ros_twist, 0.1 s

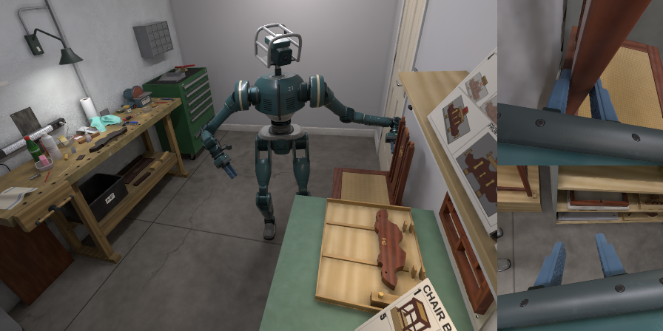R 451 -246 897, 34 56 -75, 93 -10 35, 41. L 126 680 814, 85 -17 -50, -20 -98 0, 26. Base. Camera 1620 46 1713, -83 -15 -54, -11 99 -10

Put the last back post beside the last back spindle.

right_twist: {linear: {x: 0.000, y: 0.000, z: 0.000}, angular: {x: 0.00, y: 0.00, z: 0.00}}
right_gripper: {position: 0.041}
left_twist: {linear: {x: 0.002, y: 0.001, z: -0.026}, angular: {x: 0.00, y: 0.00, z: 0.00}}
left_gripper: {position: 0.000}
cmd_vel: {linear: {x: 0.000, y: 0.000}, angular: {z: 0.00}}
